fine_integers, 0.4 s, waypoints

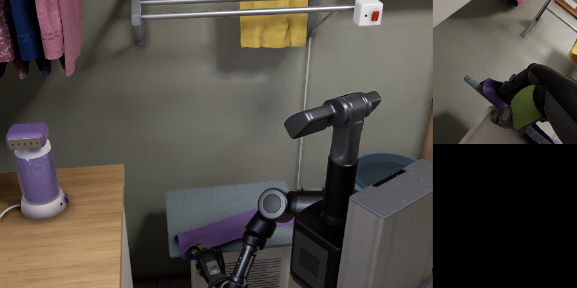R 471 107 14, 81 -22 -54, 52 -13 84, 30, tips 16 27 113, 26 74 114, 7 73 114, -12 47 63, -26 44 58. Camera -578 814 1149, 70 -52 -50, -60 -80 -1
47062,10693,1388,17720,13630,7393,2997,1632,2728,11323,2578,7434,11386,670,7258,11402,-1212,4657,6341,-2577,4404,5808

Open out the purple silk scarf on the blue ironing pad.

48601,10051,1458,17188,13216,7809,1967,1733,3736,11122,2476,7124,11386,670,6853,11302,-1210,4656,6281,-2561,4411,5755
